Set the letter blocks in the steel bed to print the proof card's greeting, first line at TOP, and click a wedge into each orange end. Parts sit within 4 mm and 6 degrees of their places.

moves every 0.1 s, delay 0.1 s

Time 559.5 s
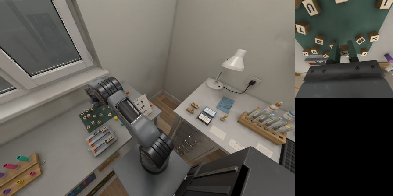C548 R404669368501600500563500578023e457573323

R512498452499534498500
R513499446499538497500
R514499444499540497500
R514500443499540497500
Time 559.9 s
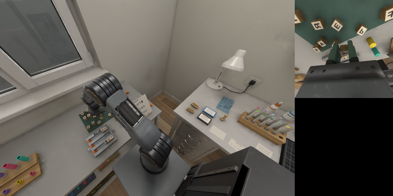C548 R409668346504600498594497535023e459562313

R514501443499540496500
R514502444499540496500
R514504444500540496500
R513505445500539496500
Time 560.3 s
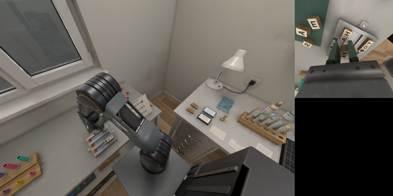C548 R416669321507600495596492475023e462554302

R511506452500534496500
R509506462500528497500
R507506474500519497500
R504504484500511498500
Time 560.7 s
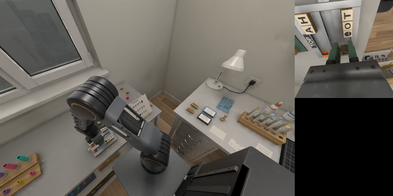C548 R421671301509599492573488433023e462551293

R501501493500506499500
R500500498500502500500
hold
R500500501
hold
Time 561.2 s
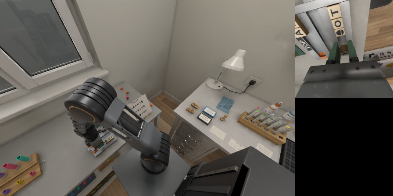C548 R422672298509599491568487428023e462551291

hold
R501505501500499501500
R501509502
R501510502500500501500
R501508501
